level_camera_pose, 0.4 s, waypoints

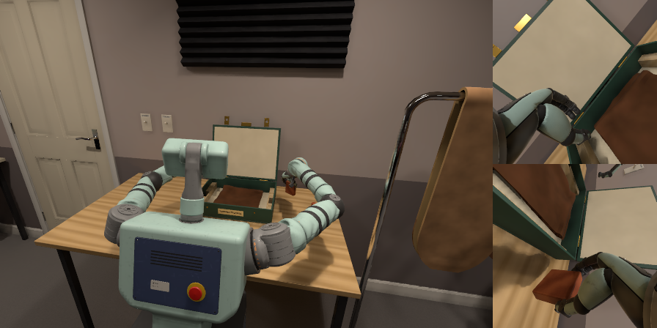R 246 565 1147, 42 83 36, -65 0 76, 53, tips 13 7 105, 18 73 106, 3 73 105. L -126 531 1218, 8 97 23, -33 24 -91, 30, tips 13 -18 105, 18 -61 105, 4 -61 105. Base. Camera 703, 0 37 93, 100 -1 0
R561641537542583536435500576053t500500500i500500500m500500500 L468633555508597523467524409030t500500500i500500500m500500500 B500500500

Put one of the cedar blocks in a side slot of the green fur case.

R555636536549583526453501588038t500513499i500491500m500494499 Li500499500
